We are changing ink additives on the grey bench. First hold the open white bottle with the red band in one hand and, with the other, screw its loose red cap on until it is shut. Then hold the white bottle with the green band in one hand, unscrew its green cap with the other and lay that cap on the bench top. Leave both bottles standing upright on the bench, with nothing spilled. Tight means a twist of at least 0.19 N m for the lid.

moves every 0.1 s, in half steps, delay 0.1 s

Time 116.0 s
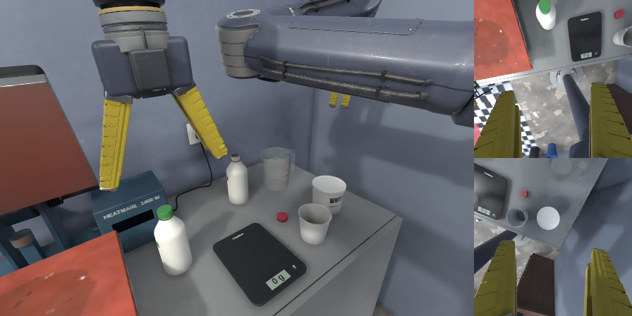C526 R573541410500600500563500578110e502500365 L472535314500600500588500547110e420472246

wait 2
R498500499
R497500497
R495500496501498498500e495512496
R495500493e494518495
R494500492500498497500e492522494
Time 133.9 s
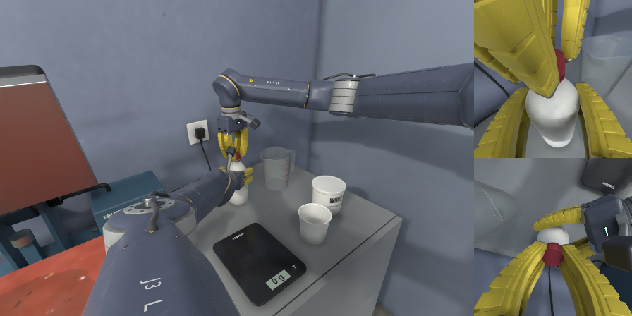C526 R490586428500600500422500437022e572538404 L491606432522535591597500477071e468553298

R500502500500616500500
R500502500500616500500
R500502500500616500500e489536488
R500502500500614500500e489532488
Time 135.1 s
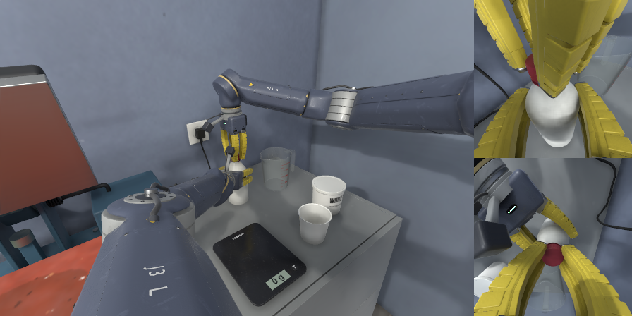C526 R490587427500600499450501587022e570545402 L491606431524536590597500474071e467550299

R500502503503508500533 L499500504503492500531
hold
hold
R499500504500506500500
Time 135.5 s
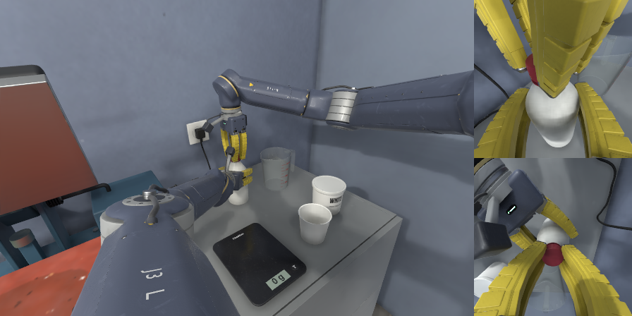C526 R490587427500600500450500587023e571545402 L491606431524536590597500474073e467551298

L499502504500496500500
hold
R500500500
hold
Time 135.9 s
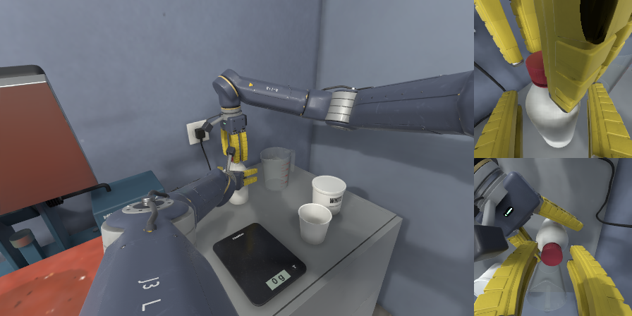C526 R490587428500600500453500588053e570545402 L491606431522535591597500477104e468553298

hold
hold
Re503492503
Re508478506
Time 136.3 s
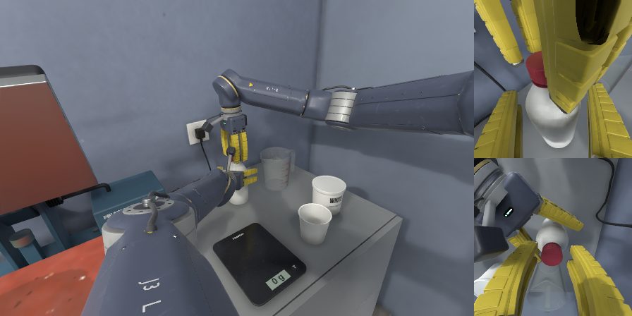C526 R490587428500600500453500588053e570545402 L490606431522535591597500477104e468553298

Re509466511
Re511460512
Re509460511
Re508460509
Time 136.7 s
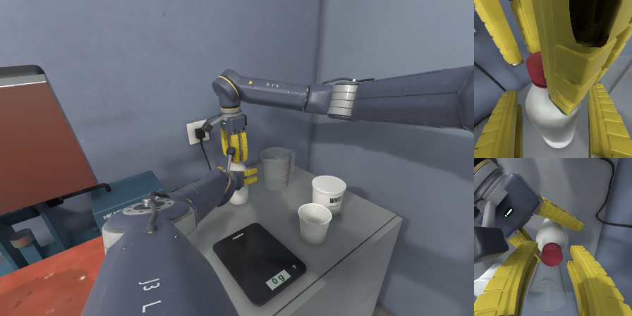C526 R490587428500600500453500588053e572539404 L490606431522535591597500477104e468553298

Re506458508
Re506456508
Re505456507
Re503466505
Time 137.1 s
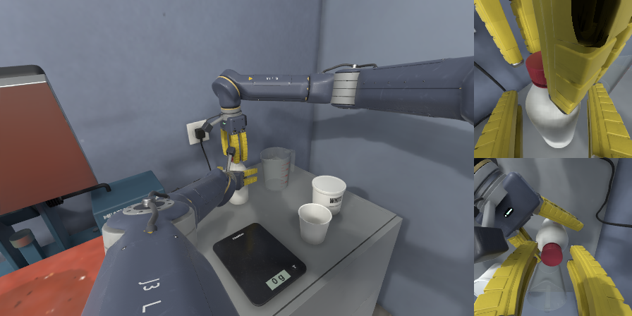C526 R490587428500600500453500588053e573530406 L490606431522535591597500477104e468553298

hold
hold
hold
L495488478500500500503
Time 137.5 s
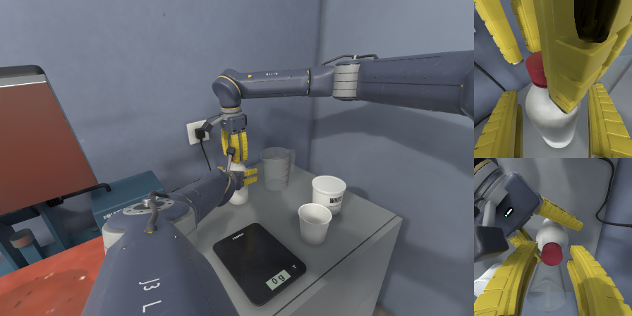C526 R490587428500600500453500588053e573526407 L491606431522535591597500477104e468553298

R500496500 L489474454500500500506
R500474500 L476458430500498500500
R501452496499500502503 L472450419497498500500
R501444477495502509500 L455450420487492502500
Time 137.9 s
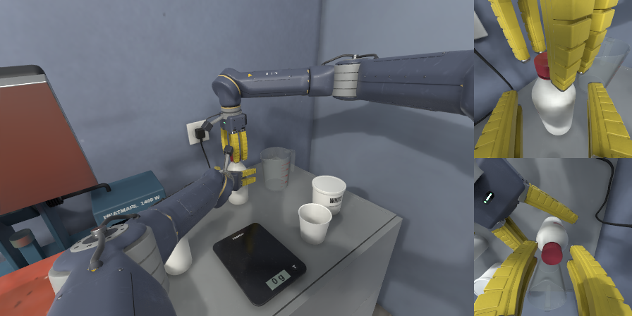C526 R490585428500600500453500588053e573525407 L488601423521536591597500478104e455558289

R499456452490504518512 L440452431478484505488
R501482428484504528500 L430458440468478504500
R498504409480506538512 L423462445463474503481
R498520407478508544500 L422466452459472502500
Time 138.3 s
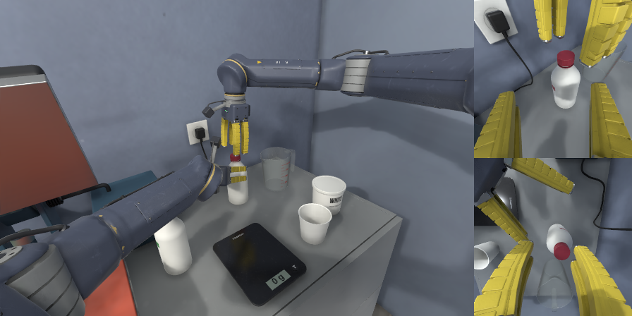C526 R490576419488599494455500589066e581525408 L477591408510549587599500488109e438549278

R497530411478510544508 L431470460459470499484
R495544425478514544500 L450474473457466498500
R492552435478516544508 L466482484459464496493
R487556441481516544500 L484486494458464493500
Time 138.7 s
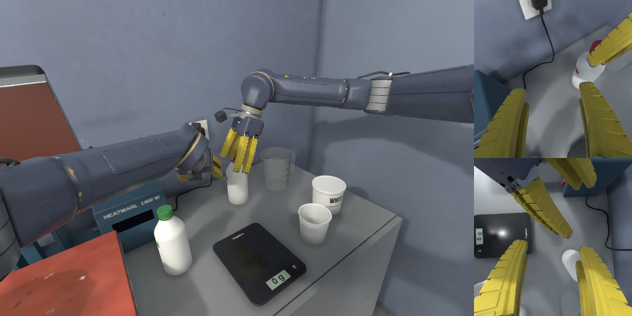C526 R489582401458589484461499592082e599540405 L463585400493570571599500510085e433527280

R478552442484514544506 L491488498461462490492
R464542438486508541500e534566469 L495488496461460488500
R452532433487502537505 L498488490462460486492
R437522426489498535500 L498482477462460483500
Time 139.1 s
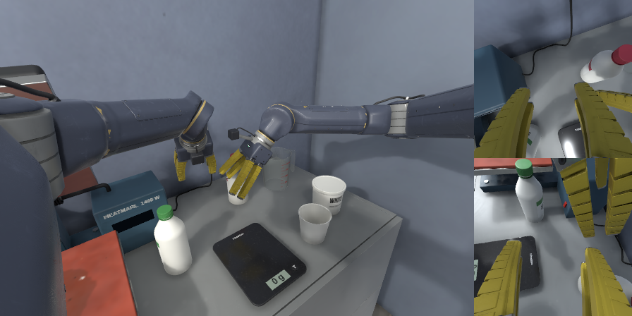C526 R484592389433571479470500595097e610555398 L460582399483587546593499536072e444516291

R428516424488494532505 L497478463463460479491
R424512422490492531500 L499474455464458477500
R426512424490492531503e453570465 L499476449467460474493
R438510434491492526500 L499478455473464477500
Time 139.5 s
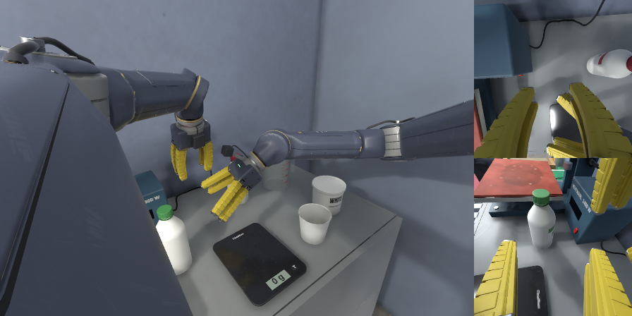C526 R470596373420552471466500594107e604570392 L460578392488598517579499561057e454509298

R452508449493494520500 L500482463479472482500
R472504471495498512500 L501490480488484490500
hold
L498500499498500499500
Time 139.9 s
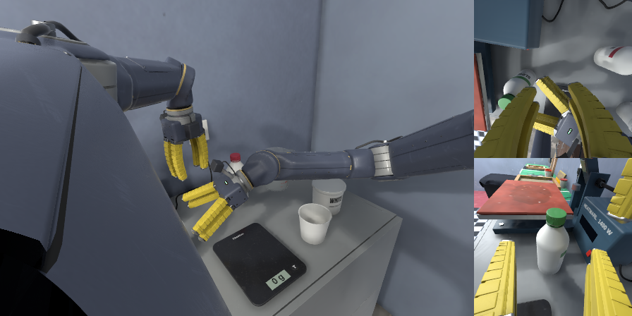C526 R460597362415539465462500593110e596580387 L460574385499600501565500576052e455507299

R500500500
hold
R497502497
R479512490
